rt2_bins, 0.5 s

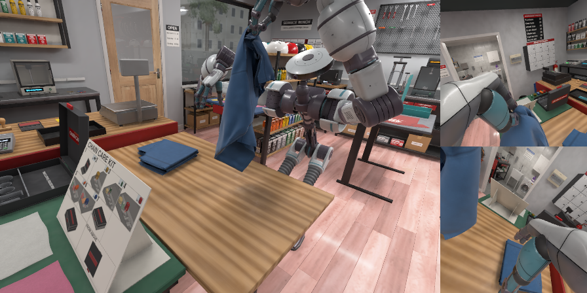R 646 -251 323, 0 0 -100, 100 0 0, 119, tips 21 -14 152, 30 130 154, 6 130 155. L 770 65 645, 26 -44 -86, -94 10 -33, 0, tips 21 -41 153, 29 -61 154, 6 -58 153. Base. Camera 1432 557 572, -67 -63 -39, -69 72 5

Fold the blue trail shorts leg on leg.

0 128 128 128 128 128 128 0 128 128 128 128 128 128 128 128 128 128 128 132 126 127 128 255 128 128 128 128 128 128 128 128 128 128 128 128
